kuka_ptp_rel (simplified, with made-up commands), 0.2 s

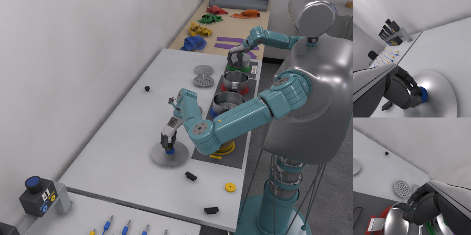R joints 36 60 -31 132 39 -93 61, 439 -303 1023, 0 0 -100, 97 -23 0, 22, tips 15 28 125, 21 66 125, 4 65 125. L joints 58 42 -69 99 36 -115 132, 465 317 906, 0 -1 -100, -8 -100 1, 24, tips 14 -26 125, 21 -65 126, 4 -64 126. Torso joints 361. Base. Camera -79 1145 1796, 42 -68 -60, -85 -52 0

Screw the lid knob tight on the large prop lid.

R: PTP_REL {A1 -0.12, A2 0.04, A3 -0.02, A4 -0.10, A5 -0.05, A6 0.19, A7 -0.03}
R: GRIP(21.7)
L: PTP_REL {A1 1.47, A2 -0.58, A3 -1.54, A4 -1.55, A5 2.16, A6 -0.39, A7 2.91}
L: GRIP(9.8)
L: SET_thumb({thumb_x 0.8, thumb_y -5.0, thumb_z -0.8})
L: SET_index({index_x 0.2, index_y 4.7, index_z -1.0})
L: SET_middle({middle_x 0.5, middle_y -1.1, middle_z -0.2})
